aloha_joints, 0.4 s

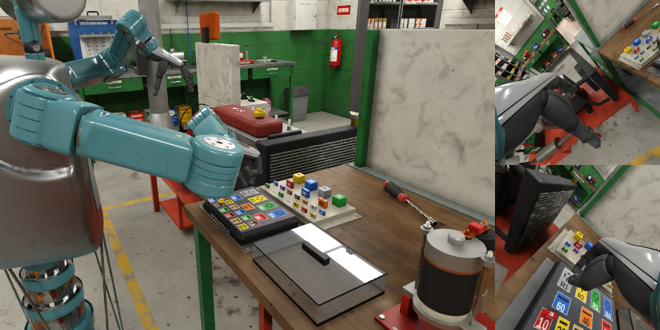R joints 78 38 -81 115 -148 85 -100, 531 -134 69, 8 -1 -100, 99 -6 8, 0, tips 13 35 124, 16 58 125, 6 43 74. L joints 98 47 -56 128 73 -109 71, 443 187 288, 0 0 -100, -100 0 0, 96, tips 15 12 123, 21 -106 124, 4 -106 125. Torso joints 287. Base. Camera 72 -958 480, 45 82 -36, 87 -49 -2
[1.706, 0.816, -0.975, 2.229, 1.270, -1.896, 1.233, 1.00, 0.015, 0.012, 0.123, 0.021, -0.106, 0.124, 0.004, -0.106, 0.125, 1.355, 0.661, -1.422, 2.000, -2.575, 1.477, -1.753, 0.00, 0.013, 0.035, 0.124, 0.016, 0.058, 0.125, 0.006, 0.043, 0.074, 0.287, 0.000, 0.000, 0.000]

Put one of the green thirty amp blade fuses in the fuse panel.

[1.706, 0.816, -0.974, 2.230, 1.271, -1.896, 1.233, 1.00, 0.015, 0.012, 0.123, 0.021, -0.106, 0.124, 0.004, -0.106, 0.125, 1.398, 0.487, -1.422, 1.622, -2.529, 1.282, -1.925, 0.05, 0.015, 0.033, 0.125, 0.015, 0.061, 0.126, 0.006, 0.043, 0.074, 0.287, 0.000, 0.000, 0.000]
